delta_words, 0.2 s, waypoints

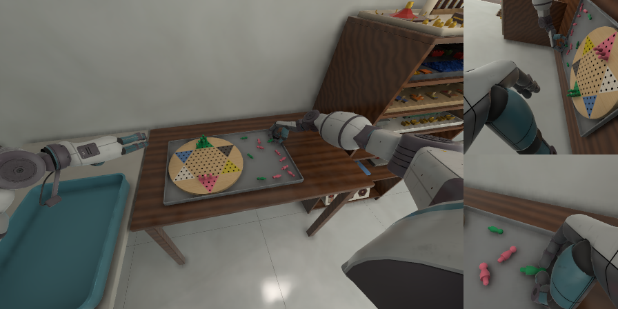R 236 675 755, -49 84 -22, -41 0 91, 0, tips 24 42 132, 27 69 135, 9 54 87. L -373 419 422, -10 66 75, -92 22 -32, 119, tips 21 14 152, 30 -130 154, 6 -130 154. Base. Camera 684, 0 72 69, 100 0 0

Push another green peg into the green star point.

R left 3 up 38 tipaway 1 ccw 2t501505499i501495498m500500496 L right 0t500500500i500500500m500500500 B500500500
